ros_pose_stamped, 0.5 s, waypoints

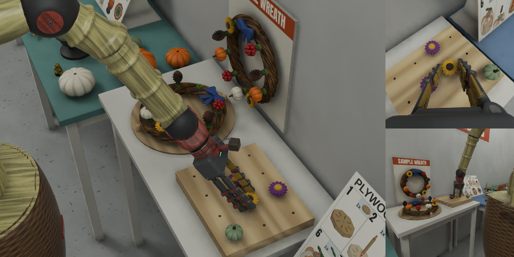R 672 -42 33, 53 -24 -81, -41 -91 1, 45. Base. Camera 399 -929 1151, 12 71 -69, 98 -19 -3
pose: {position: {x: 0.6718, y: -0.0423, z: 0.0326}, orientation: {x: 0.931, y: -0.198, z: 0.299, w: 0.067}}
gripper: {position: 0.0450}
base: {forward: 0.0000, left: 0.0000, turn_left: 0.000}

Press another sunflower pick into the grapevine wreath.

pose: {position: {x: 0.6725, y: -0.0383, z: 0.0967}, orientation: {x: 0.931, y: -0.199, z: 0.300, w: 0.067}}
gripper: {position: 0.0355}
